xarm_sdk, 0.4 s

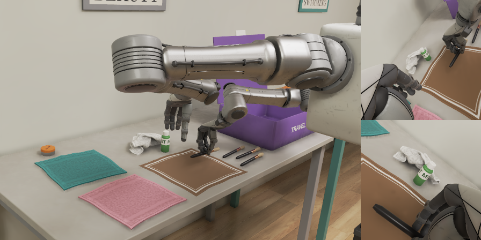R 604 -65 57, 0 0 -100, 100 0 0, 10, tips 17 38 134, 25 64 135, 6 65 135, -12 63 131. L 482 218 232, -5 2 -100, -87 48 5, 104, tips 9 10 133, 25 -112 135, 7 -113 135, -11 -113 131. Base. Camera -357 1099 667, 66 -69 -31, -71 -71 7
right.set_servo_cartesian([604.2, -64.7, 56.9, -179.9, 0.0, 90.0])
right.set_gripper_position(81)
right.move_thumb(16.6, 38.1, 133.6)
right.move_index(24.5, 63.9, 135.2)
right.move_middle(6.1, 64.6, 135.0)
right.move_ring(-11.6, 63.3, 131.3)
left.set_servo_cartesian([482.0, 217.9, 232.2, 177.0, -0.2, -118.8])
left.set_gripper_position(850)
left.move_thumb(8.8, 9.9, 133.1)
left.move_index(24.9, -112.5, 134.8)
left.move_middle(6.5, -112.5, 135.3)
left.move_ring(-11.3, -113.3, 131.3)
base.move(0.0, 0.0, 0.0)

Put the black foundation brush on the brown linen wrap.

right.set_servo_cartesian([576.1, -3.9, 43.2, -179.9, 0.0, 90.0])
right.set_gripper_position(0)
right.move_thumb(16.6, 43.7, 132.4)
right.move_index(23.9, 59.2, 133.8)
right.move_middle(6.1, 62.2, 134.2)
right.move_ring(-11.6, 62.9, 131.2)
left.set_servo_cartesian([482.1, 218.3, 232.3, 177.0, -0.2, -118.8])
base.move(0.0, 0.1, 0.0)
